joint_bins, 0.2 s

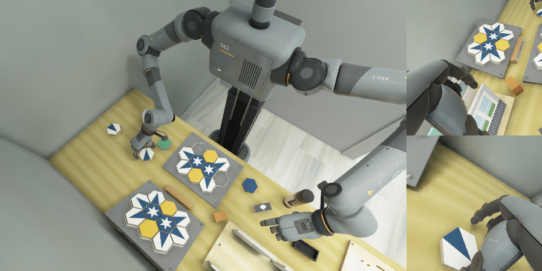R joints 19 57 -59 113 6 -69 90, 509 -226 953, 0 -1 -100, 94 -34 0, 53, tips 16 -1 123, 28 93 125, 6 43 75, -13 40 67. L joints 50 117 -67 120 135 -34 -44, 465 400 1168, 3 -5 -100, -77 64 -5, 53, tips 17 0 124, 28 -94 125, 6 -44 75, -13 -40 67. Torso joints 849. Base. Camera 649 210 1845, -39 -26 -89, -60 80 3

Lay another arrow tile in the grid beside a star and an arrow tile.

127 124 127 122 125 130 130 139 128 128 128 128 128 128 128 128 128 128 128 128 128 128 128 128 128 128 128 139 128 128 128 128 128 128 128 128 128 128 128 128 128 128 128 128
